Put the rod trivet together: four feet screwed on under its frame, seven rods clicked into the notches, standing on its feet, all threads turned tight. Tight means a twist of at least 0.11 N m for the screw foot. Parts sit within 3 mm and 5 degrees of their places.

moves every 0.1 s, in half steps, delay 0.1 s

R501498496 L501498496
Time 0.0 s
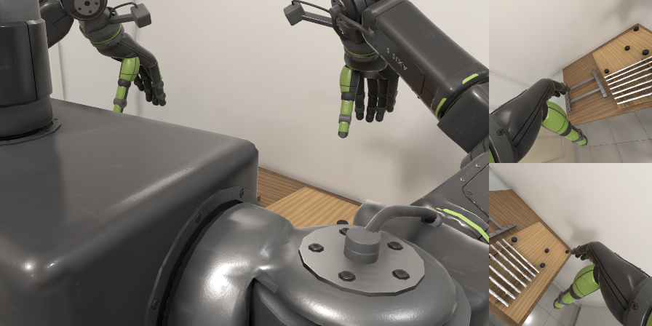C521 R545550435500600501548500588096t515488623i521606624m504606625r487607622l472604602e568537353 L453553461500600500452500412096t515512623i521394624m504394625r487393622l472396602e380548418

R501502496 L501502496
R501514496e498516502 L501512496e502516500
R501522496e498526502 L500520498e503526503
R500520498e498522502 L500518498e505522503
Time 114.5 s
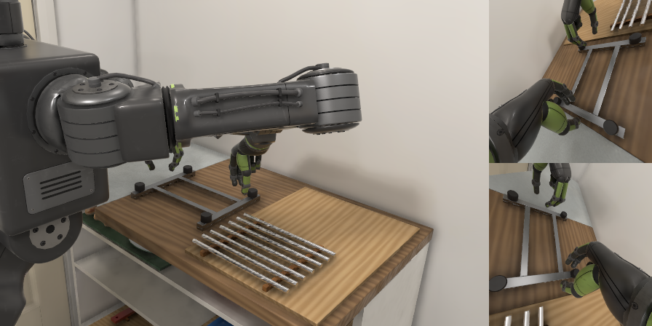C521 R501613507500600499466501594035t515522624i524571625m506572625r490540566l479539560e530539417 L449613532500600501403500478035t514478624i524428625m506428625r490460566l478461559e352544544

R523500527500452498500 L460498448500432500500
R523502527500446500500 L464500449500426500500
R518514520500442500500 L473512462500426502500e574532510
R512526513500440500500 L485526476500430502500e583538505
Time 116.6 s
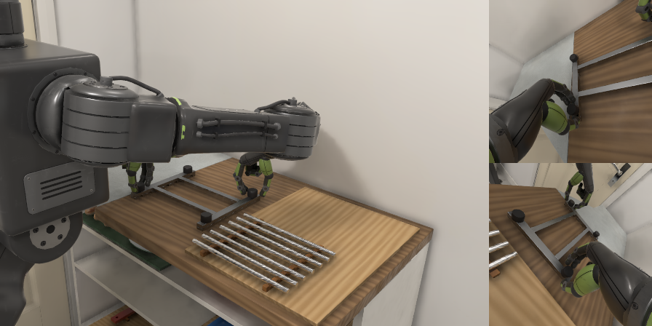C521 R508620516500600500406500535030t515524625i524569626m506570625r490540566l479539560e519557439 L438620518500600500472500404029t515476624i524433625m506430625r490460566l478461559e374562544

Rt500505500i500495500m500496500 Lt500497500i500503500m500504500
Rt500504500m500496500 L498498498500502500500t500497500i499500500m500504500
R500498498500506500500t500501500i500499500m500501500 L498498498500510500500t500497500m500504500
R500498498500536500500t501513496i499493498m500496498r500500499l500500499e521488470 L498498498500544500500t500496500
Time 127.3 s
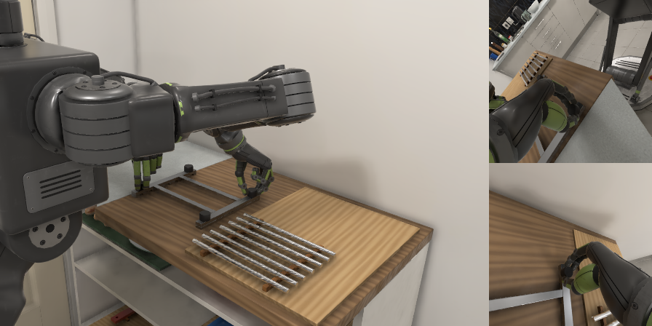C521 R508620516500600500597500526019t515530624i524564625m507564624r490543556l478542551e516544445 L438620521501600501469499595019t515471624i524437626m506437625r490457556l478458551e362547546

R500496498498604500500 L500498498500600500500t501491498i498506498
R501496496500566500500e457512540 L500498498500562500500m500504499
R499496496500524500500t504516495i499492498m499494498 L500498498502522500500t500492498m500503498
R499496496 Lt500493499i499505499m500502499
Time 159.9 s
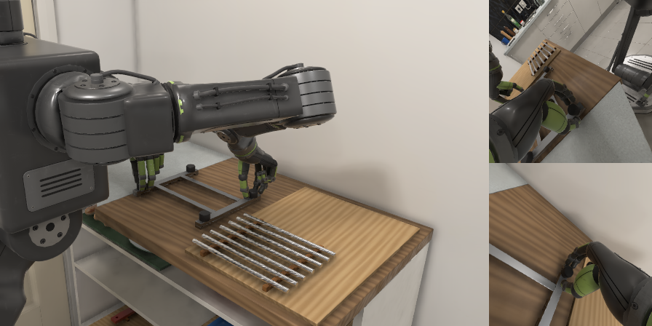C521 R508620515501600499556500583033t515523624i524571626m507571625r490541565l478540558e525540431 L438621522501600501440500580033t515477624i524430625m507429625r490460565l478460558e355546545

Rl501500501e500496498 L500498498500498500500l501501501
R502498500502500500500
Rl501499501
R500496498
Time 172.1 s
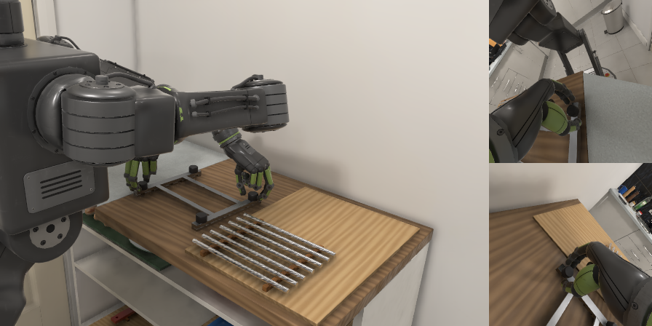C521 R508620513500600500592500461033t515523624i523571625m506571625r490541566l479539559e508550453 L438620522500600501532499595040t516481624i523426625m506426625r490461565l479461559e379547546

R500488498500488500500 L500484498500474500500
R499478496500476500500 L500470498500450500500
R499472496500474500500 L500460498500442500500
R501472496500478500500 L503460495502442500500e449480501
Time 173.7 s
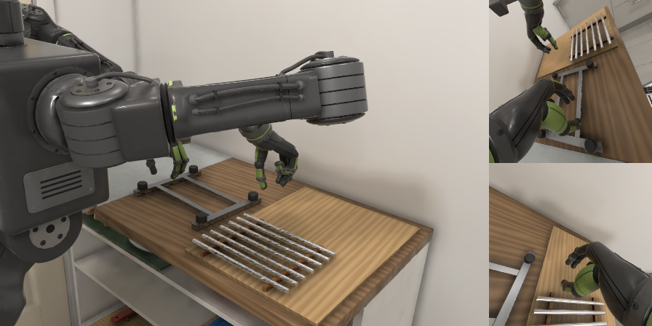C521 R519603491501600500581500558033t515523624i523571625m506571625r490541566l479539560e531533412 L455609515500600501403500525040t516481624i523426625m506426625r490460566l479461559e366529545

R525478450500456500500 L526494485500452500500
R522482454500456500500 L530494486500442500500
R518484463500456500500 L532494486500432500500
R514486472500458502500 L532494486500422500500e581520495
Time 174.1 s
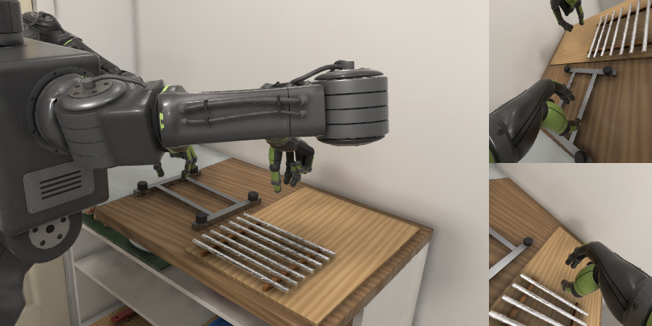C521 R524599480501600500558500582033t515523624i523571625m506571625r490541566l479539560e532533390 L461608511500600501401500487040t516481624i523426625m506426625r490460566l479461559e372534546

R510490482500460500500 L525494487500410500500e597514488
R505494487500464500500 L519494490500410500500e601516479
R501496494500478500500e497496487 L509496496502442500500
R498496498500492500500
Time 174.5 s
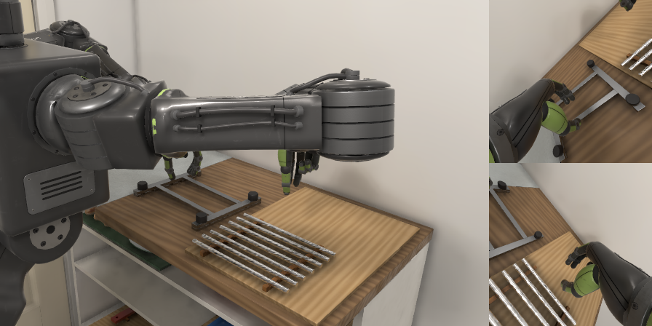C521 R527598477500600500533500594033t515523624i523571625m506571625r490541566l479539560e531534380 L467607509501600500426501432040t516481624i523426625m506426625r490460566l479461559e391538543

L494498501500496500500
hold
hold
hold
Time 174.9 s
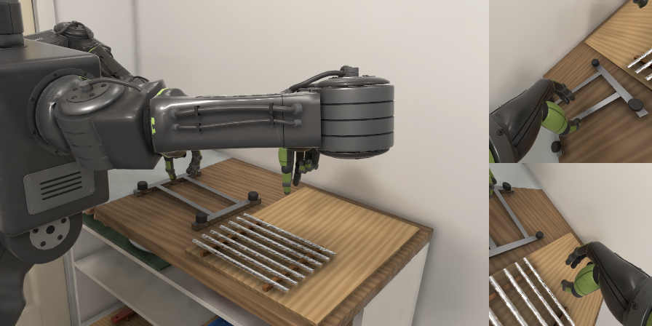C521 R526598477500600500531500595033t515523624i523571625m506571625r490541566l479539560e530533379 L466607509501600500430501429040t516481624i523426625m506426625r490460566l479461559e394538543

hold
L498518500t499495500i500505500m500505500
L498540502
L498552502502500502500t500496500i500502500m500501500
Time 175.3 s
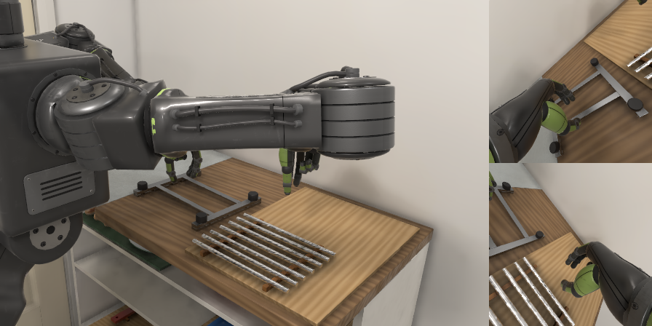C521 R527598477500600500532500595033t515523624i523571625m506571625r490541566l479539560e530533379 L467609509500600500429501429035t515478624i523428626m506428625r490460566l479461559e394539542

L500550500t501486497i500507498m500506498r500500498l500500498
L498544498t500496499i500503499m500503499r499500500l501500500
L498538500t501490498i500507499m500506499r500500498l500499498e505524497
L496534501t499507501i500497501m500497501r500500501l500500501e505518497
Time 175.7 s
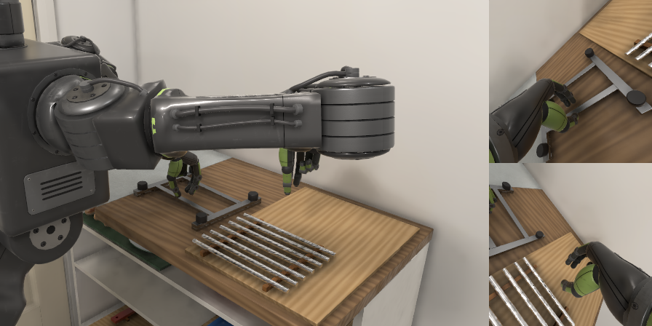C521 R527598477500600500532500595033t515523624i523571625m506571625r490541566l479539560e530533379 L467619509499600501429500429020t516469623i523434624m506433624r490460565l479461558e396547542

L496532499e507518495
L498520500t499508502
L498504500
Li501497501
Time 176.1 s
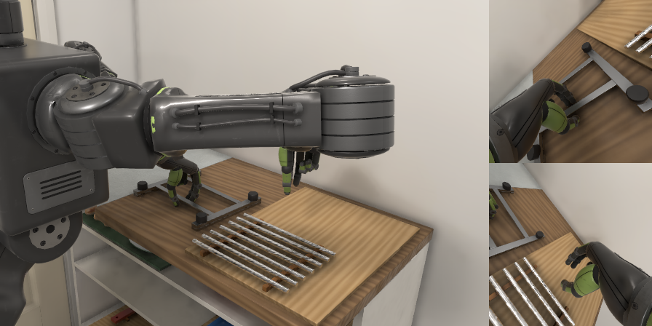C521 R526598477500600500532500595033t515523624i523571625m506571625r490541566l479539560e530533379 L467625509500600501429501429027t515474624i523433625m506431625r490460566l478461559e397550541

Li501497501
Lt501496501i501503501m500504501
hold
Lt500495500i500505500m500505500
Lt500492499i500507499m500506499
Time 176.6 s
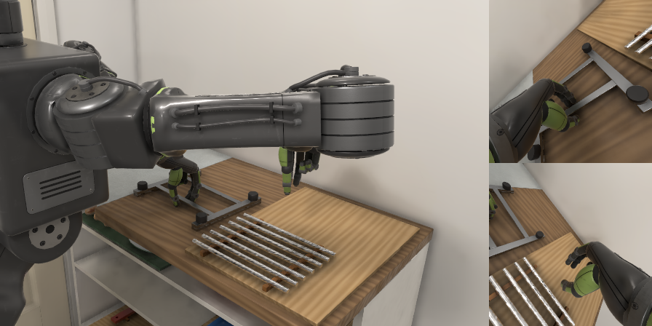C521 R526598477500600500532500595033t515523624i523571625m506571625r490541566l479539560e530533380 L467625509500600501429501429024t515473625i524434626m506434626r490460566l478461559e397550541

Li500507499m500506499
R498498502 Lt501493499i500505500m500505500
Lt501492499i499500500m500504500
Li499499500m500499500
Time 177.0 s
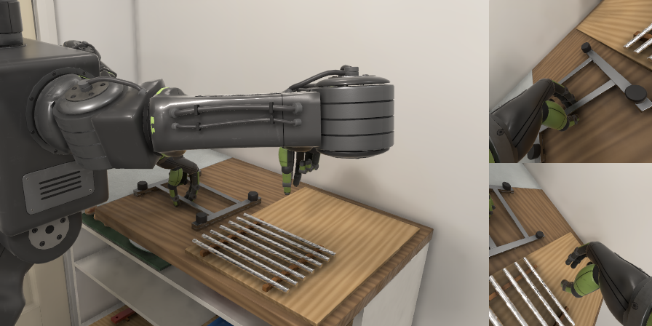C521 R526598477500600500532500595033t515523624i523571625m506571625r490541566l479539560e530533380 L467625509499600501429500429016t514471625i524440626m506440625r490460566l478461559e397550541

Lt501493500
Lt501492499
Lt501492499
Lt501490499
hold
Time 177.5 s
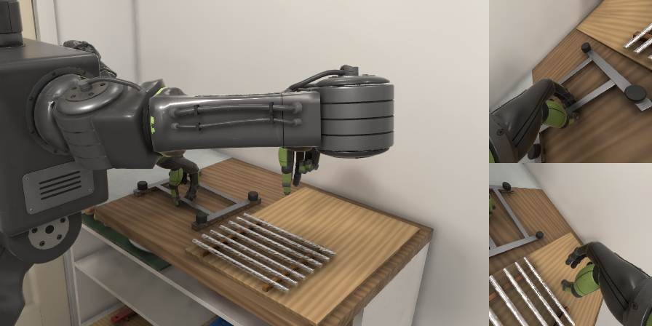C521 R526598477500600500532500595033t515523624i523571625m506571625r490541566l479539560e531533380 L467625509499600501429500429013t514467625i523439626m506438625r490460566l478461559e397550541

Lt501493499i500501500
Lt502480492i499508497m500507497r500500499l500500499
Lt504467484i498515494m499514493r500500497l501500497
Lt506459476i497520491m499518490
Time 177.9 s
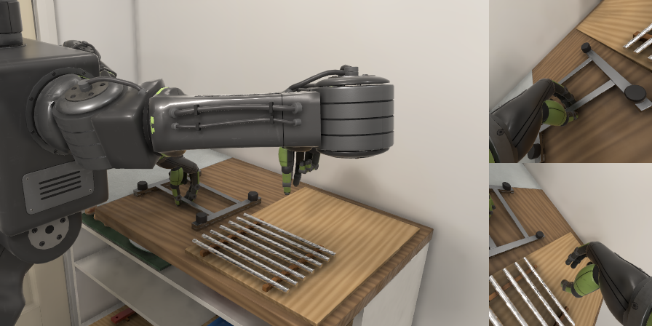C521 R526598477500600500532500595033t515523624i523571625m506571625r490541566l479539560e530533380 L467625509499600501429500429009t514463626i523440625m506439625r490460566l478461559e397550541

Lt506462479m499517492r500500497l501499497
Lt504476486i497517493m499510495r500500497l501499498
Lt503476486i497515494m499508496l500500498
Lt503475485m499508496r500500497l500500498
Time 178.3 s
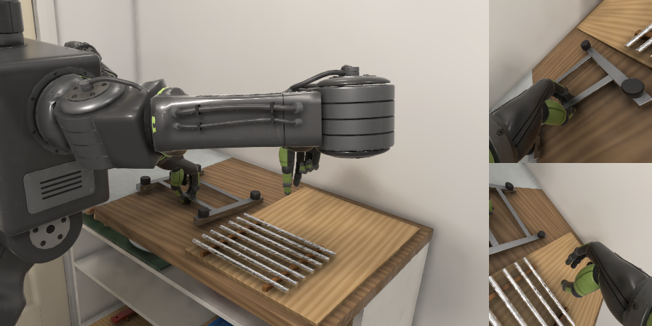C521 R527598477500600500532500595033t515523624i523571625m506571625r490541566l479539560e530533380 L467625509500600501430500429000t516452621i524445623m506449621r490460562l479460555e397550541

Lt503474484i496516493m500509495l500500498
L496500499500500500500t503474485r500499497l500499498
hold
L496500501t505471482m499508495l500499499
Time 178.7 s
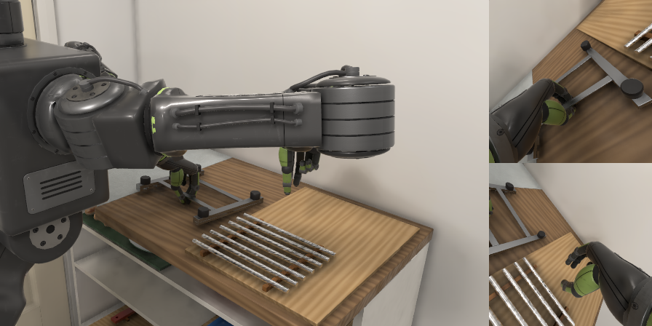C521 R527598477500600500532500595033t515523624i523571625m506571625r490541566l479539560e530533380 L467625509500600501430501429000t515452621i521445623m506449621r490460559l479460553e397550541

Li500516493r499499499l500499499
hold
Ll500499499
Li496514494r500499499
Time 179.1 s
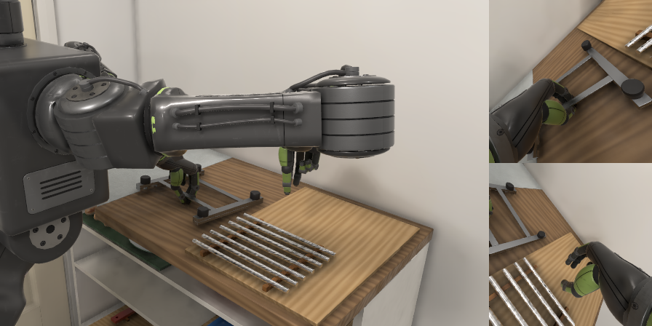C521 R526598477500600500532500595033t515523624i523571625m506571625r490541566l479539560e530533380 L467625509500600501430501429000t516451621i524445623m506449621r490458557l478459551e397550541

L499496496i496514495
L495476495r500499499
L491454492i497516494
L481432482500498500500t503473483i496518492m499509495
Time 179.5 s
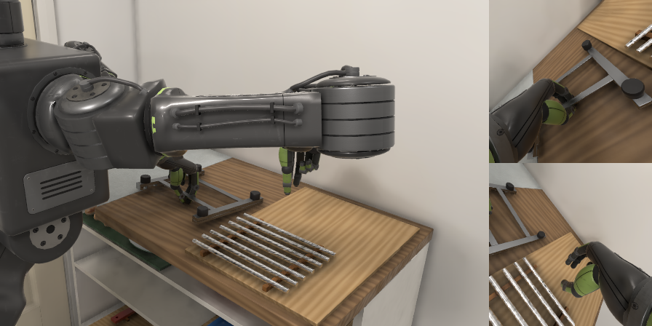C521 R527598477500600500532500595033t515523624i523571625m506571625r490541566l479539560e530533380 L466624509499600501430500429000t517450621i524443624m506449621r490458556l478458551e397549541

Re500500500 L469418471500496500500t503474484e498454502
L464416466500494500500m499510495e500448500
L466420466500494500500i494516493m498510494
L473434472500494500500t502474484i493514494
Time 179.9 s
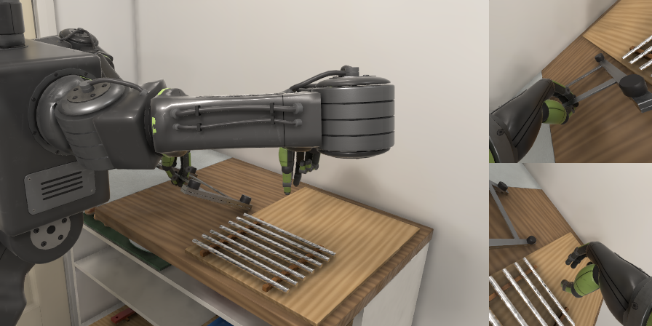C521 R526598477500600500532500595033t515523624i523571625m506571625r490541566l479539560e530533379 L461609503500600501432500427000t518448620i527445624m508449621r490457556l478458551e396541542

L481450482
L488460489i494516493
L491462494t503475484i496518492
L491462494i497519491
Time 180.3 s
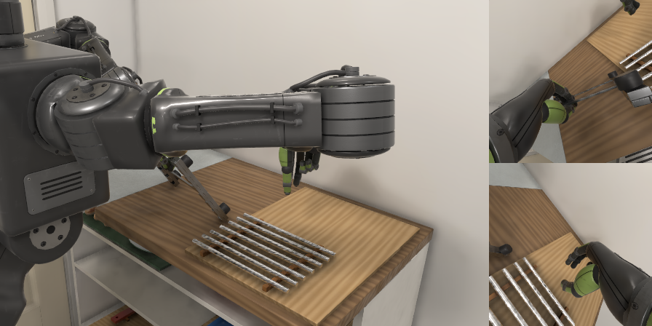C521 R527598477500600500532500595033t515523624i523571625m506571625r490541566l479539560e530533380 L457598499500600501434500425000t518448620i523443625m507449621r490457556l478458551e396535541

L491464494m498509496
L495476497t502474484i495518492
Li493516493
L498506500m498510495
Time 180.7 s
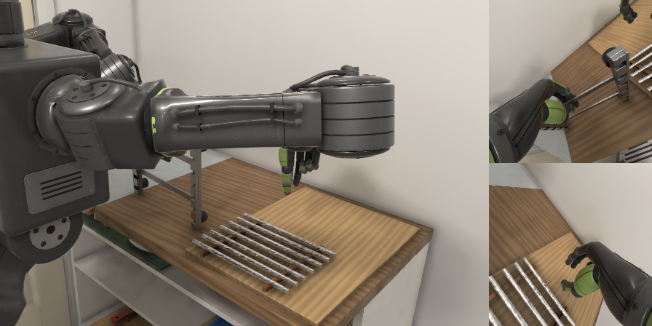C521 R527598477500600500532500595033t515523624i523571625m506571625r490541566l479539560e530533380 L456593498499600500434500425000t518447620i527446624m507449621r490457556l478458551e396532541

L500518502t502474483i493517492m498511495e504510499
L508520512t502473483e497510503
L519516525i496520491e493512505
L534518544i501523490e489510506
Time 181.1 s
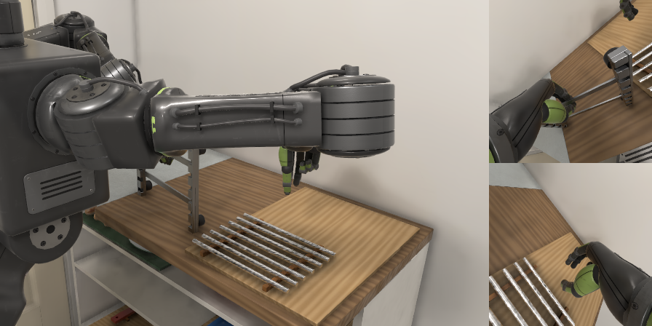C521 R527598477500600500532500595033t515523624i523571625m506571625r490541566l479539560e530532380 L457595499500600501434500425000t517448621i518441626m506450621r490457556l478458551e396533541

L544520561t504472482e487508505
L547530567e493518503
L547538565t503472482i494518491m498510494e497524503
L545542559i493516492e504528501
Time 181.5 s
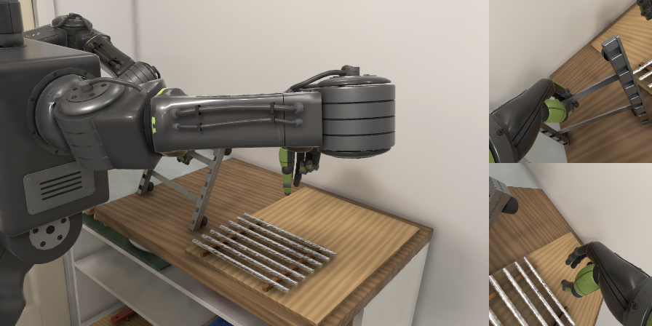C521 R527598477500600500532500595033t515523624i523571625m506571625r490541566l479539560e530532380 L467599510499600501434500425000t518445620i527447624m506451621r490457556l478458551e394535542

L527526536m498509495
L508506512i495520491m499504499
Li496522490
hold
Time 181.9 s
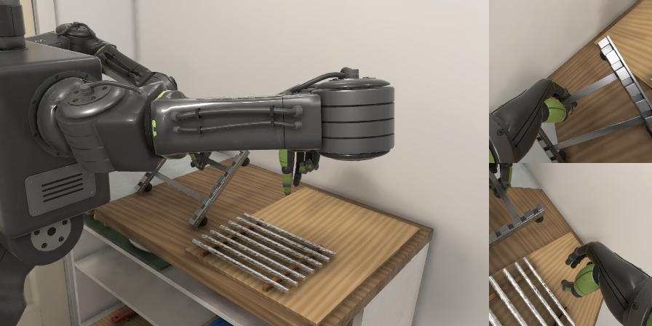C521 R527598477500600500532500595033t515523624i523571625m506571625r490541566l479539560e530533379 L474605519499600501434499425000t517445620i524444625m506455618r490457556l478458551e395539542

Li493517492m499505497
L503506507
L520530529t504474484i496519491
L535552546500500498500i501525489m500502501
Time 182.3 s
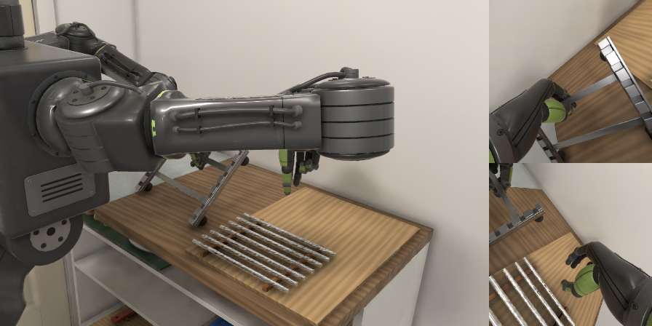C521 R527598477500600500532500595033t515523624i523571625m506571625r490541566l479539560e530533379 L474606519499600501434500425000t514445620i518442626m505457617r490457556l478458551e395539542

L530550541i500525488
L519540527t505475483i498523489
L513534515i496521490m500503499e513518495
L510532512t503475484i495518492m500504499
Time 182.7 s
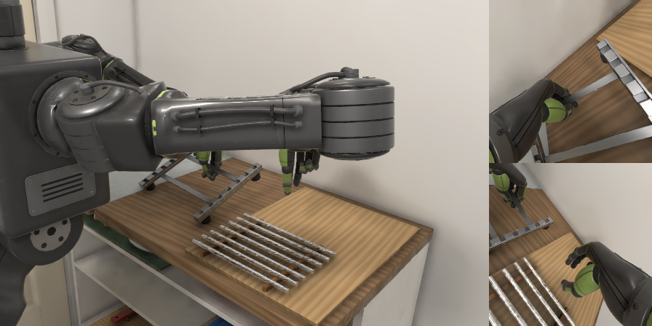C521 R527598477500600500532500595033t515523624i523571625m506571625r490541566l479539560e530533379 L481617527499600501434500425000t515444620i524445625m505456618r490457556l478458551e397546541

L509530514
L509524514t501476484i494516493m499505498
L504514509t499474484i491513495
Li492512495
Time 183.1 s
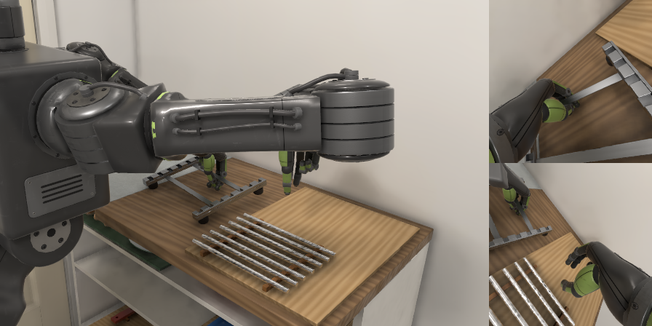C521 R527598477500600500532500595033t515523624i523571625m506571625r490541566l479539560e530533379 L484624530499600501434500425000t518444620i528448624m506456619r490457556l478458551e400550540

Li494513494
Li495516492
Lt500482489i496512495m499503498
Lt500495497i499503499m500501499
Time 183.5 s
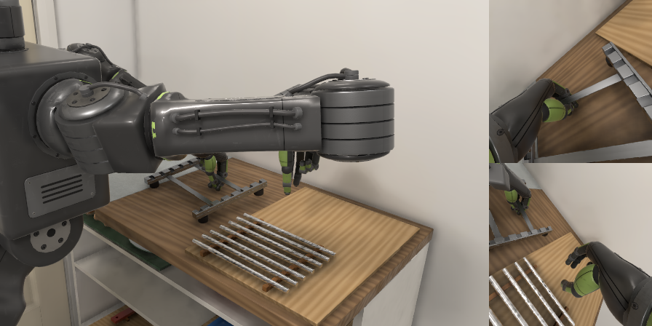C521 R527598477500600500532500595033t515523624i523571625m506571625r490541566l479539560e530533379 L484625531500600501434501425000t516444620i525446624m506456619r490457556l478458551e400551540

Lt501502500i501498500m500498500
Lt501504501i501496501m501497501
Lt500508502i500494501m501494502r500500501
Lt499527504i501483501m502478506r500501502l500501501
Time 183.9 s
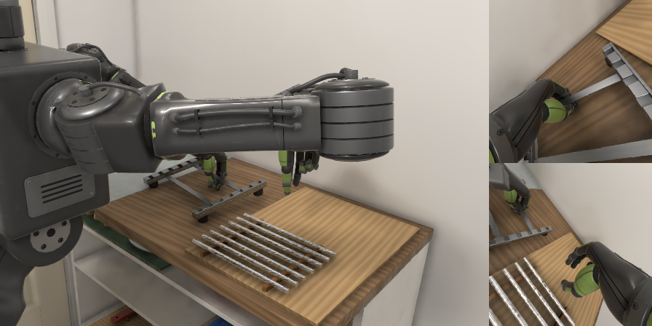C521 R526598477500600500532500595033t515523624i523571625m506571625r490541566l479539560e530533379 L484625531500600501434501425000t516444620i525445624m506455618r490457556l478458551e399551540

Lt499533504i499480501m503473507r500502507l501502505
Lt498538504i500482501m501468508r500501505l500502504
L498492500t498515501i499488501m499480502l501502506
L498468500t500501501i498495500m498499501r500500502
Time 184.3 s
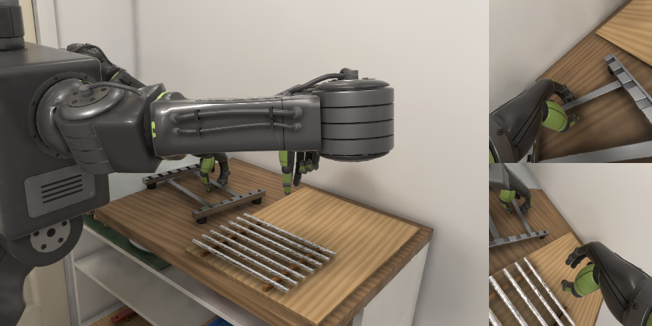C521 R527598477500600500532500595033t515523624i523571625m506571625r490541566l479539560e530533379 L484625531500600501434501425030t515474623i524429625m508429624r490459561l478460555e399551540

L491444504500500498500i499503500m499508500r500500502l501500504
L466434517500502498500i500507501m500510500r500500502l500500502e457458517
R496496499 L438442534502504498500r500500502e426458523
L417458546503506497500i500504500m500502500e401470524
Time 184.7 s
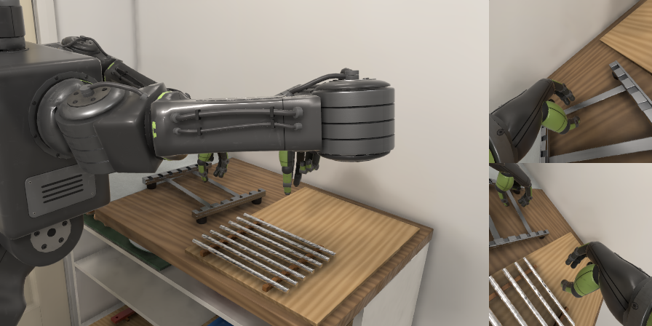C521 R527598477500600500532500595033t515523624i523571625m506571625r490541566l479539560e530533379 L483617531501600501434501425033t515476624i523426625m506428625r490459563l479461559e395545542

L405478551503506497500e388484519
L402482555503506497500r500501501e383486510
L402486555503508497500e382494499
L400484554505508497500e375498490
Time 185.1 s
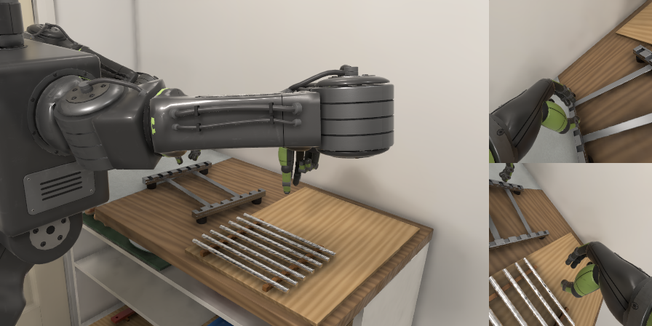C521 R526597477500600500531500595033t515523624i523571625m506571625r490541566l479539560e530533379 L462609543503600504430505428028t515475624i523432625m506431625r490459565l478461560e372540546

L403482553505506497500e381494481
L405484553503506497500
L407486552503506497500
L421488543503506497500
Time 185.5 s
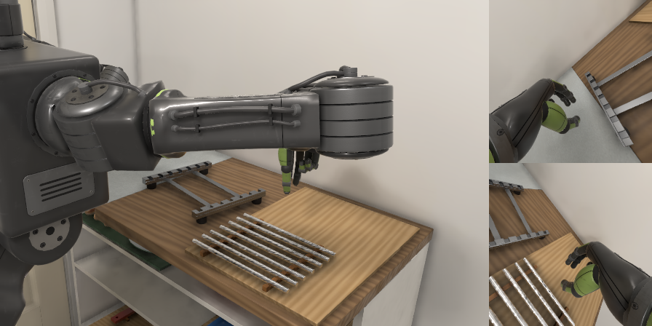C521 R526597477500600500532500595033t515523624i523571625m506571625r490541566l479539560e530533379 L444606554506600506427509432028t515475624i523432625m506431625r490460566l478461560e345540542

L440490532502504498500
L470494516
L491496504
hold
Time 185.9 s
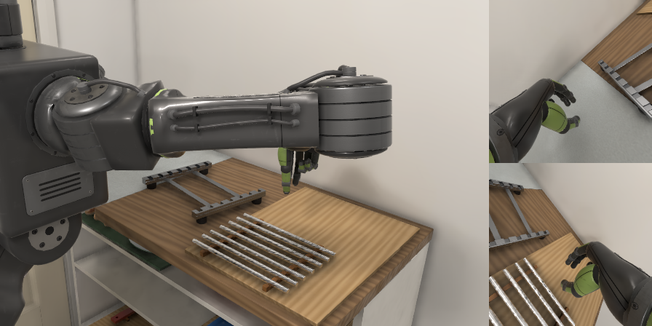C521 R526597477500600500532500595033t515523624i523571625m506571625r490541566l479539560e530533380 L429604563508599508425511435028t515475624i523432625m506431625r490460566l478461560e331541536

hold
hold
hold
L498496498
hold
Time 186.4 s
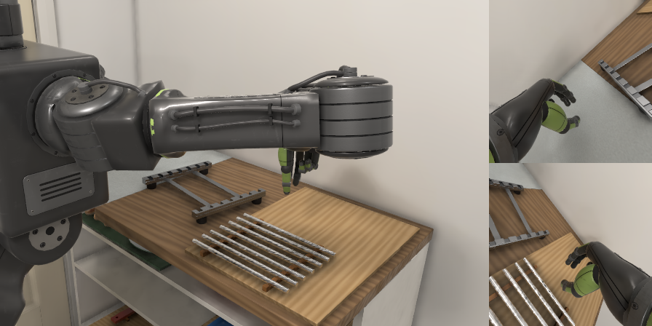C521 R526598477500600500532500595033t515523624i523571625m506571625r490541566l479539560e530533380 L429604563508599508425511435028t515475624i523432625m506431625r490460566l478461560e331541536

hold
hold
B495500500
B483500500
B472500500
